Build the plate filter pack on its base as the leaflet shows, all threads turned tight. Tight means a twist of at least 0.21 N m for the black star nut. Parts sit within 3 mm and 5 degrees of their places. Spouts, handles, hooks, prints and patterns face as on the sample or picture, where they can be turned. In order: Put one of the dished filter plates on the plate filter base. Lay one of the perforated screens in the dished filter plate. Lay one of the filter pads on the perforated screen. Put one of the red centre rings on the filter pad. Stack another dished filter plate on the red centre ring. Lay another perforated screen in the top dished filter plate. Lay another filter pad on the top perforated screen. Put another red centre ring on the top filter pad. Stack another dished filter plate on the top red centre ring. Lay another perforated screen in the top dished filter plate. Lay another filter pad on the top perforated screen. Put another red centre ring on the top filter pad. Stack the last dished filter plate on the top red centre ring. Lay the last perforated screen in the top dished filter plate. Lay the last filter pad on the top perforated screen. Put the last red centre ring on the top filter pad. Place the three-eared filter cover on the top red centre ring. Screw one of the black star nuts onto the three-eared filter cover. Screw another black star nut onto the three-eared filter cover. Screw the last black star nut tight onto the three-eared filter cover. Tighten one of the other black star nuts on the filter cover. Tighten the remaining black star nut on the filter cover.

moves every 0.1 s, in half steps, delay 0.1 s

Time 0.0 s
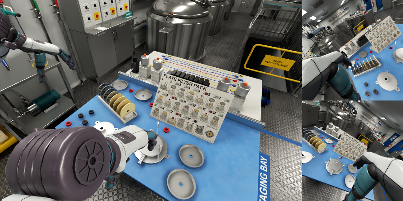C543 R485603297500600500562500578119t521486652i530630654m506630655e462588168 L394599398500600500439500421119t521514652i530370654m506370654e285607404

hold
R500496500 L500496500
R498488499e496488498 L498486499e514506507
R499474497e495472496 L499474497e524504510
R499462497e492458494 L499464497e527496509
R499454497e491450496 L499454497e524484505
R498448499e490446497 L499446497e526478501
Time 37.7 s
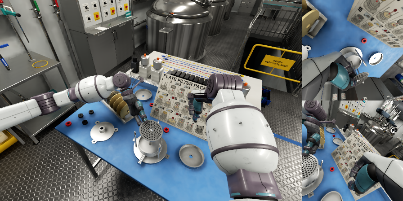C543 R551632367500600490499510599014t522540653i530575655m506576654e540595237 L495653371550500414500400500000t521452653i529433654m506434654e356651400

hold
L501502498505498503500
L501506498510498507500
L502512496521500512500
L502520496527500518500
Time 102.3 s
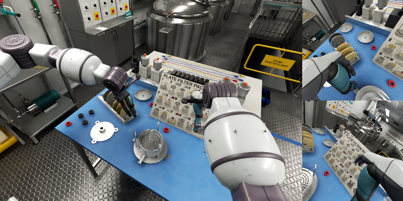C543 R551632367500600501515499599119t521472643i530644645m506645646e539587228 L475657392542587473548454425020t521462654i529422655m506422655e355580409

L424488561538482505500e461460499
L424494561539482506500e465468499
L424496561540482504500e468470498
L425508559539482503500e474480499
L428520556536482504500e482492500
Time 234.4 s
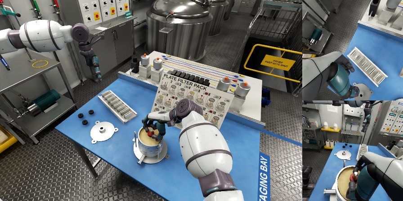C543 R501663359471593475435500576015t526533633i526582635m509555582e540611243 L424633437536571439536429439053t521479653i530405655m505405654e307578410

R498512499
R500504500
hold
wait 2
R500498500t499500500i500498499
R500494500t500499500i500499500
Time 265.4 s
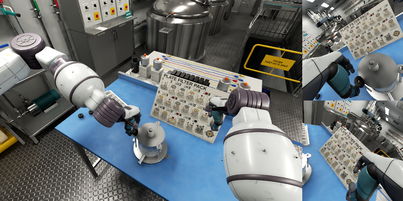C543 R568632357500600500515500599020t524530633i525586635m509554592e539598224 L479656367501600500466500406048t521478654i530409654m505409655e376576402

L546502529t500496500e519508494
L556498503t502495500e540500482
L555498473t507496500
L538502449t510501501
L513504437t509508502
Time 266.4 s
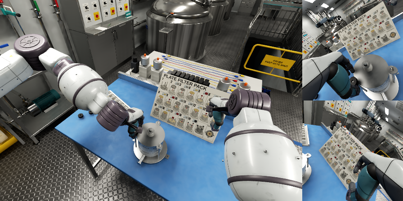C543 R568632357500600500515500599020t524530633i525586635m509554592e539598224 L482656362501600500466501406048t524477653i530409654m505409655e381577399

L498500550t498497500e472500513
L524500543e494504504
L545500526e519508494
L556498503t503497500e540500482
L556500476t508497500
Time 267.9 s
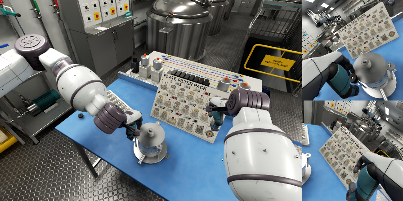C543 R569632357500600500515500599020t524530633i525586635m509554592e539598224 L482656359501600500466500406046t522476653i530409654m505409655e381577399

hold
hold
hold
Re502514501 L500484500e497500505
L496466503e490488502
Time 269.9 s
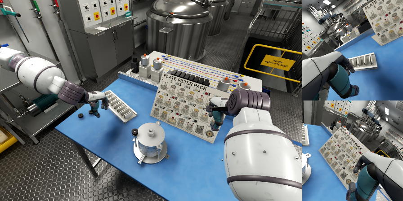C543 R569632357500600500515500599020t524530633i525586635m509554592e539599224 L428666402500600500466500406046t522476653i530409654m505409655e314584412

L412540571e392526479
L416536568499500502500e400526476
L423524563e408518473
L439516548e429516477
L458506535e455506483
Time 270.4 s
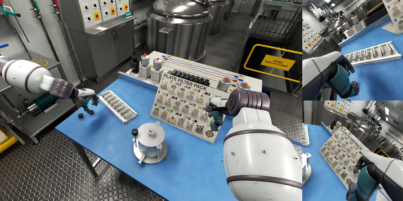C543 R568632357500600500515500599020t524530633i525586635m509554592e539599224 L407675419500600500466499406046t522476653i530409654m505409655e288590407

L481504517
hold
hold
hold
hold
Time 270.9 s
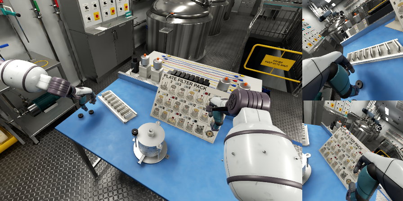C543 R569632357500600500515500599020t524530633i525586635m509554592e539600224 L403676422500600500466500406046t522476653i530409654m505409655e282591405

hold
L498520499
L498540499501498498500
L498558499
L500560500e511524505
L500552500
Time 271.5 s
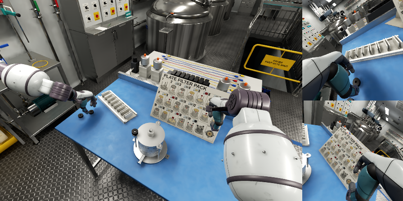C543 R568632357500600500515500599020t524530633i525586635m509554592e539600224 L403684422500600500467500406046t522476653i530409654m505409655e282595405

L500536500
L499522497
L500506500
hold
hold
hold
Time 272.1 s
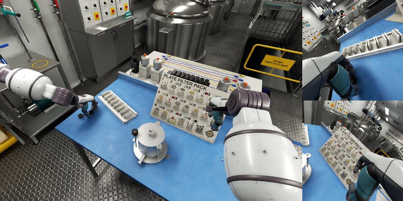C543 R568632357500600500515500599020t524530633i525586635m509554592e539599224 L402690422500600500467500406046t522476653i530409654m505409655e284598406

Lt500496500i500502501m500504500
Lt500494500i500504501m500506500
Li500505500
Lt500495500i500507500m500506500
Lt500496500i500507500m500506500
Lt500496500i500506500m500506500
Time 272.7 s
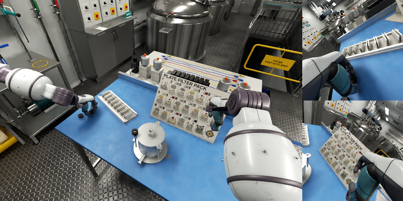C543 R568632357500600500515500599020t524530633i525586635m509554592e539599224 L402690422500600500467500406033t522469653i530416655m505416655e284598406

Lt500496500i500507500m500506500
Lt500499500i500502500m500506500
Lt500501500m500506500
Lt500497499i500504499m500501499
Lt500491498i500507498m500501499
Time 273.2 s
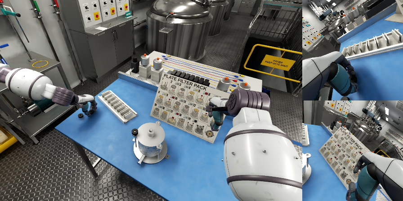C543 R568632357500600500515500599020t524530633i525586635m509554592e539599224 L402690422500600500467500406026t522469654i530420655m505424655e284598406

Lt501486497i500509497m501502498
L503492499i500508498
L508476497
L528456489500504500500m500503499
L553442477500506500500t502489498i499508498e544464515
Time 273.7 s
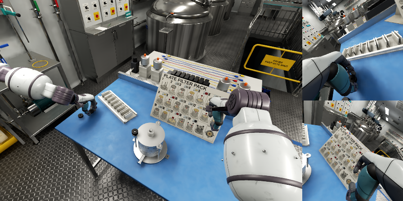C543 R568632357500600500515500599020t524530633i525586635m509554592e539599224 L403687421501600500467500406023t521466653i530422655m506423654e284597406

L581436466500508500500
L597440460499510502500t502488498i499509498
L605444458499510502500t502489498i500508498e602470523
L603450457500510500500e602466518
L604450455500510500500e602466514
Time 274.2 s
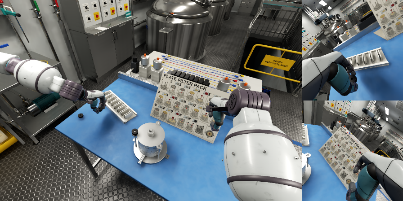C543 R569632357500600500515500599020t524530633i525586635m509554592e539599224 L425673412500600500460500408023t521466654i530422655m506423654e301590411

L605454453500510500500t502487497i499509497m500504499e609472508
L609456453500510500500t502489497i499508497m500503499e611476505
L609462455501510498500e607474499
L610458456501510498500
L609458455501510498500t502488498i500509498
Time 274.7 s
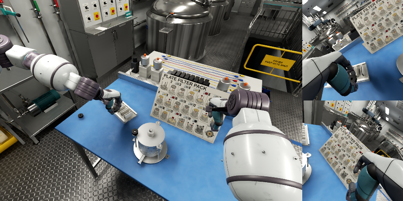C543 R569632357500600500515500599020t524530633i525586635m509554592e539600224 L452662401500600500452500412023t521466653i530422655m506423655e328583413

L608468452500510500500t502489498i500508498e606484487
L609466455500510500500e605480480
L611462454501512498500t502488497i499509497e601480475
L609466453501510498500t502487496i499510497m500504498e601486471
L609470453501510498500t502488497i499509498m500503499e600492468
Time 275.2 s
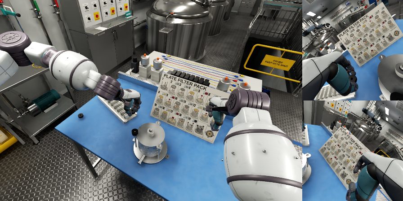C543 R569632357500600500515500599020t524530633i525586635m509554592e539599224 L480653390500600500444500417023t521466653i530422655m506423654e355577409

L611472454501510498500t502489498i499508498e600496464
L609474455499510497500t502487497i500509497e594498461
L601482456499508497500t503486497i500510497m501504499e591502459
L581490466501508498500t503484496i500511496m501504498e573502464
L553498477i499511497
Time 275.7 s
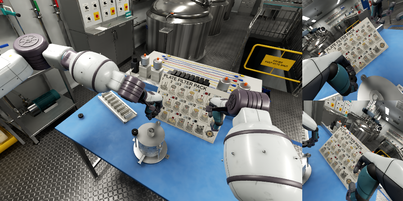C543 R569632357500600500515500599020t524530633i525586635m509554592e539599224 L506647379500600500438500421023t522466653i530422655m506424655e380576400

L525510490
L507512499
L499512502t502489498i500508498m500503500
L499508502
Lm500503499
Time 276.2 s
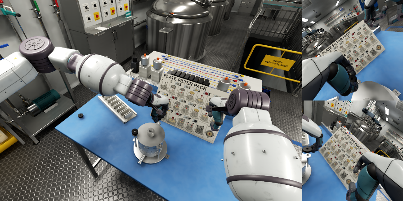C543 R568632358500600500515500599020t524530633i525586635m509554592e539599224 L511649377500600500437500422023t522466653i530422655m506423655e387578396

hold
hold
hold
hold
L499504502
L501510503
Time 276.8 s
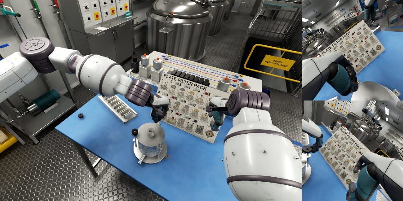C543 R568632357500600500515500599020t524530633i525586635m509554592e539599224 L512649377501600500437501422023t522466653i531422655m506424655e387578397

L501512503
L502512501
L500510500
L500512500
L500512500
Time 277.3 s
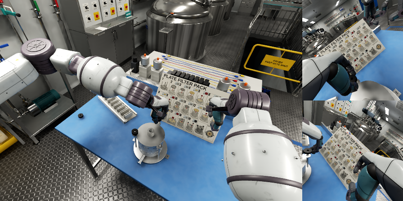C543 R568632357500600500515500599020t524530633i525586635m509554592e539599224 L512652377501600500437500422023t522466653i531422655m506424655e387580397

L500514500
L500512500
L500512500
L500512500
L500512500e500502500
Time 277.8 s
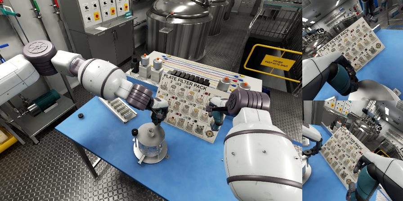C543 R568632357500600500515500599020t524530633i525586635m509554592e539599224 L512654377501600500437500422023t522466654i531422655m506424655e387581397

L500500500t502487497i499509497
Lt502486497i499510497
hold
hold
hold
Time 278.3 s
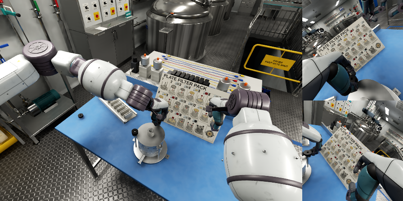C543 R568632357500600500515500599020t524530633i525586635m509554592e539599224 L512655377501600500437500422022t522466654i530422655m506424654e387581397

hold
L502500505t501489497i499508497
L503500508t500495499i500504499m500501500
L504500511t500499500i500499500m500499500
L506500514t500499500
L509502518500500500500t500499500i500498500m500498500
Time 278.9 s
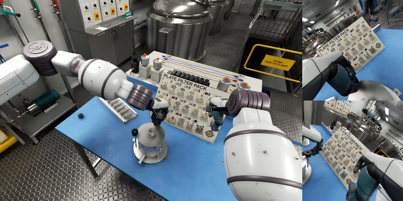C543 R568632357500600500515500599020t524530633i525586635m509554592e539599224 L512655377500600500437500423026t522470654i530422655m506424654e387582397

L509502522t500498499i500498500m500498500
L500504533t500496499i500497500m500497500
L493504546t499496498i500493500m500493500
L502502552t499495498i500490500m500489500
L520502545t499495498i500490500m500489500
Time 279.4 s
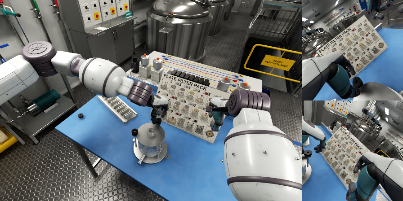C543 R568632357500600500515500599020t524530633i525586635m509554592e539599224 L512655384500600500437500423043t521481654i530416655m506418654e386583398

L540502524t501495499i500494500
L548500497t502496499
L543500472t504497500e541498475
L528500456t506501500
L503502448t507506502
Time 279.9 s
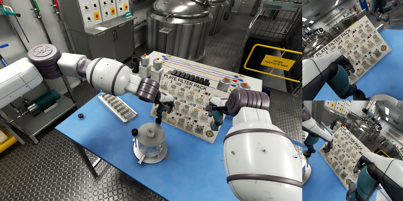C543 R569632358500600500515500599020t524530633i525586635m509554592e539599224 L520655387500600500437500423038t517467651i530409655m506409654e390585396

L481502453t506513503
L459504474t502517503
L449504500t496518502
L456502527t494513501e460492523
L472502544t492506500
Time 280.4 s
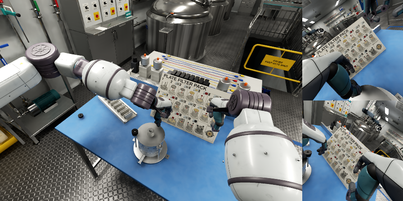C543 R569632357500600500515500599020t524530633i525586635m509554592e539599224 L514655380501600500437501422052t528481653i530409655m506409654e389584396

L498500546t493501500
L520500536t495497500
L539500517t497496500
L546500498t500493500
L540500473t505492500e541500475
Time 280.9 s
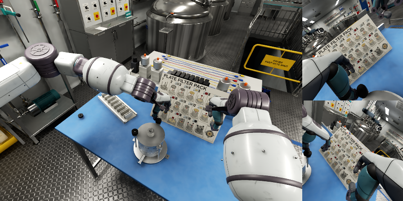C543 R568632358500600500515500599020t524530633i525586635m509554592e539599224 L516655389500600500437500423055t513484653i530409655m506409654e387584398

L528502456t511493501e533494478
L508502446t513498501e518490486
L486506447t513507502
L464506465t512517503
L450510489t506523504
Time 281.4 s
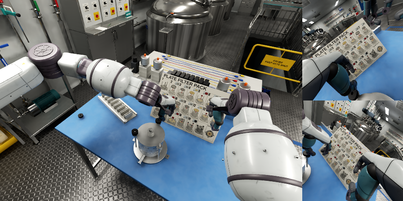C543 R569632357500600500515500599020t524530633i525586635m509554592e539599224 L520654381501600500436500423030t526460650i530409655m506409654e392583394

L451506523t497523503
L466502543t495514501
L494502548t494506500e484502510
L518502540t494499500e505502498
L538502518t494493500e524504487
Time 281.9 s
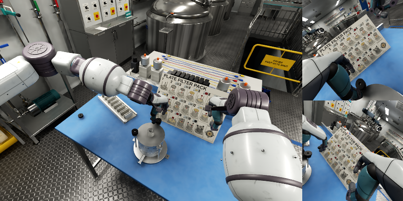C543 R568632358500600500515500599020t524530633i525586635m509554592e539599224 L512656387501600500437500422062t525491654i530409655m506409654e385584399

L546498498t497489499e537500478
L544500474t502485500
L532500458t511484500
L511502445t515489501
L491502445t516498502
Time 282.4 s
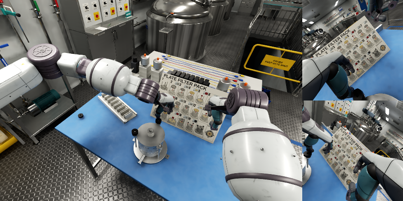C543 R568632358500600500515500599020t524530633i525586635m509554592e539599224 L520655386500600500436500423039t508468650i530409655m506409654e391584395

L468506460t514510503
L452508484t513522505e469494518
L451510514t507530506e464492520
L462512537t497534506
L485510550t489529503
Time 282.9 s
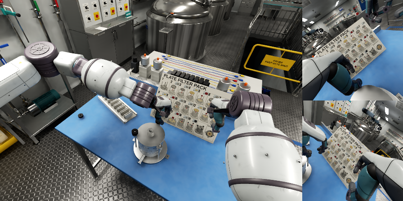C543 R569632356500600500515500599020t524530633i525586635m509554592e539600224 L515655380501600500436500423042t541472652i530409655m506409654e388583397

L510510549t486513500
L535504528t488499500
L547502503t489489500
L544502477t496483500
L533502460t506479501e535494477
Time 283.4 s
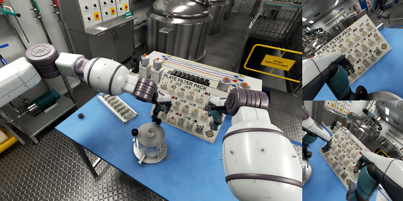C543 R568632358500600500515500599020t524530633i525586635m509554592e539599224 L517656388500600500436500423069t509498652i530409655m506409654e388585397

L513502451t515478502
L495500451t524478503
L478500463t529481503
L472502475t531484502
L474502481t531484500
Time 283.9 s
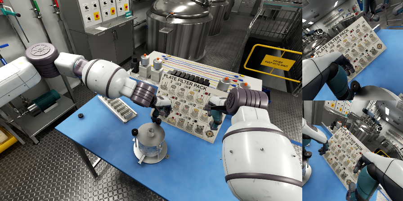C543 R568632358500600500515500599020t524530633i525586635m509554592e539599224 L515656381501600500435500424052t508481652i530409655m506409654e389584396

L478502481t523483498e488492506
L486502487e495492502
Lt506495499e501492498
Lt494505501
Lt490508502
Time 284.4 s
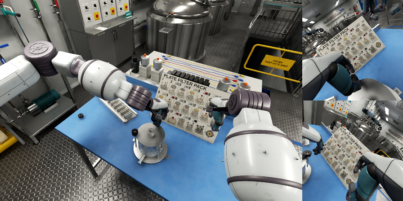C543 R569632357500600500515500599020t524530633i525586635m509554592e539600224 L511656378501600500437500423037t537466652i530409655m506409654e386583398

Lt488509502
Lt491507501
L502502501t494503500
L508500511
L512500521
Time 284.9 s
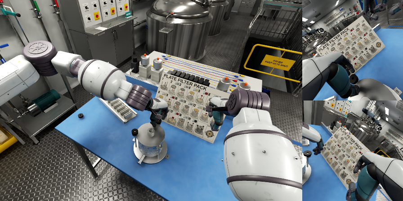C543 R568632357500600500515500599020t524530633i525586635m509554592e539600224 L511656378500600500437500422046t522476653i530409655m506409654e386582398

L503500535
L494500544
L501500547t499495500
L518500540t499493499e506500496
L536500522t501492499
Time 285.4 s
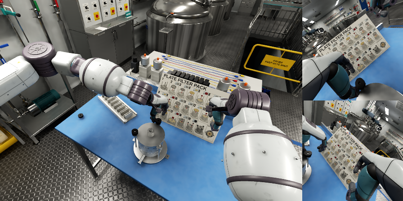C543 R568632357500600500515500599020t524530633i525586635m509554592e539600224 L512656386500600500437500423050t520480654i530409655m506409654e385584399

L546498498t502494499
L540504473t503496500
L528504456t506500501
L505504449t508505502
L481506453t508512503e497494501
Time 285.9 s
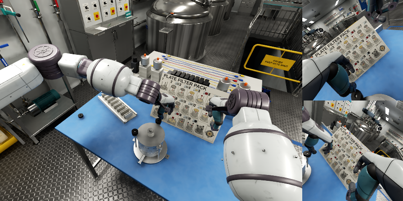C543 R569632358500600500515500599020t524530633i525586635m509554592e539599224 L521655385500600500437500423032t519461651i530409655m506409654e392585395

L460506472t504518503e476488513
L446506496t498522503
L448502526t493518502
L459504547t492511501
L492504554t491503500
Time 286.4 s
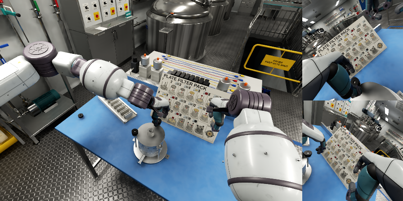C543 R568632357500600500515500599020t524530633i525586635m509554592e539599224 L512656382501600500437501422054t526483654i530409655m506409654e387583397

L523502544t495497499e505506498
L547500518t498492499e533504483
L554500495t500492499e546502473
L546498469
L531500450t507497500
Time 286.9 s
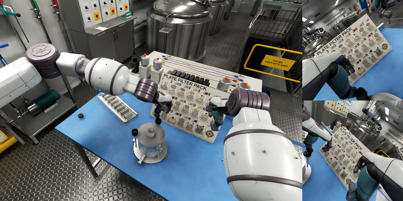C543 R569632358500600500515500599020t524530633i525586635m509554592e539599224 L519656389500600500437500423045t515475653i530409655m506409654e389585397

L503506439t508502501
L476506444t507509502
L451506468t503515503e472492517
L440504500t497516502e456490526
L447500532t495511501e454492527
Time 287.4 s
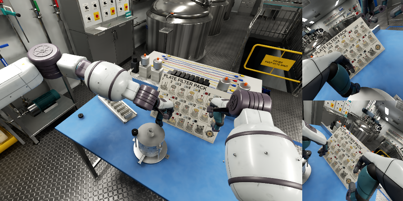C543 R569632357500600500515500599020t524530633i525586635m509554592e539599224 L517656378500600500437500423045t528474653i530409655m506409654e391584395

L467496551t494505500e458492522
L496502554t495500500
L524502543t498496500
L546500520t499495499
L553500497t500495499
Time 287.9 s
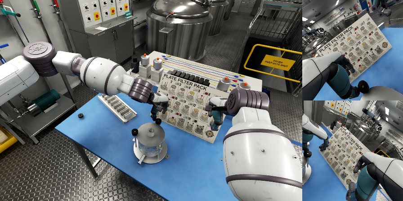C543 R568632358500600500515500599020t524530633i525586635m509554592e539599224 L514656389500600500437500423050t521480654i530409655m506409654e385584399

L546500469t501496499e547502472
L531502450t506498500e536494475
L503502439
L476506444t506509502
L451506468t503515503
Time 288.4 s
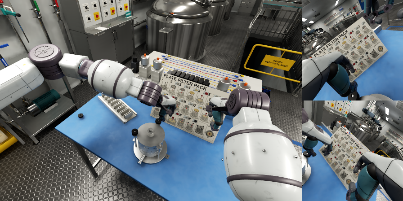C543 R569632358500600500515500599020t524530633i525586635m509554592e539599224 L521656382500600500437500423032t524461650i530409655m506409654e393584394

L440506491t498519503
L448500502t495512501e460492523
L465500494t494507501e477486511
L485500490t496498500e492490503
Lt498494500e497498501
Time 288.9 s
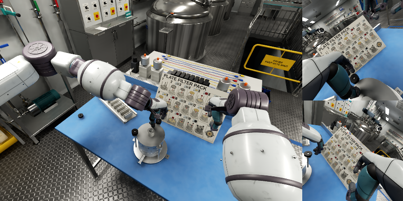C543 R568632358500600500515500599020t524530633i525586635m509554592e539600224 L510656378501600500437501422053t523482654i530409655m506409654e386583398

Lt499494499
hold
hold
Lt500499500
L501498498
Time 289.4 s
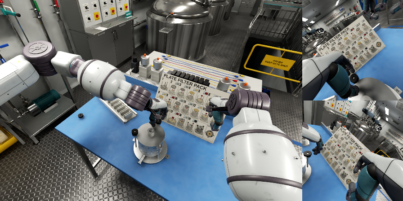C543 R568632357500600500515500599020t524530633i525586635m509554592e539599224 L510656378500600500437500422047t521476653i530409655m506409654e386582398

L501482498
L496462500
L463450511500504500500e459468516
L425456522500506500500e421466531
L392478534500508500500e391480545
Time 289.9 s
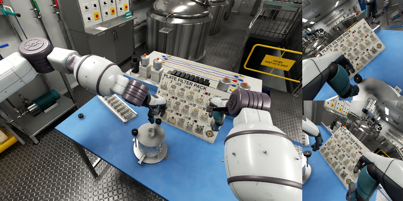C543 R569632357500600500515500599020t524530633i525586635m509554592e539599224 L506649379500600500436501424046t521475653i530409655m506409654e383579399

L380504537499510502500e380494546
L374526539499510502500e376512545
L378532536499510502500e373514538
L381534536497510501500e369518532
L379534535497510501500e369518523
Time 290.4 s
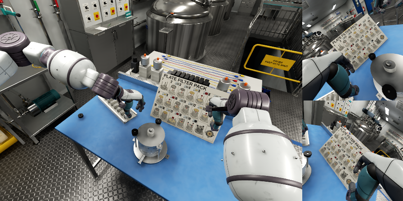C543 R568632358500600500515500599020t524530633i525586635m509554592e539599224 L477652387501600501429501429046t521475653i530409655m506409654e354578409

L378536536499510502500e367526518
L378536536499510502500e367524509
L380540537498510504500e363526503
L382536538499510502500e366524493
L381540536499510502500e367526485
